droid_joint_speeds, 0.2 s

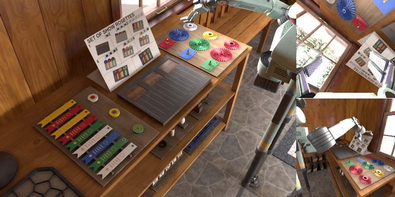R joints 81 109 -65 115 82 -62 7, 787 -118 284, 81 2 -59, -39 78 -50, 120. Torso joints 604. Base. Camera -20 1128 1132, 45 -52 -72, -76 -65 0

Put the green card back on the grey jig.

[0.02, -0.06, -0.01, 0.07, 0.88, -1.02, 0.92, 0.00, 0.003, 0.000, 0.000, 0.00]
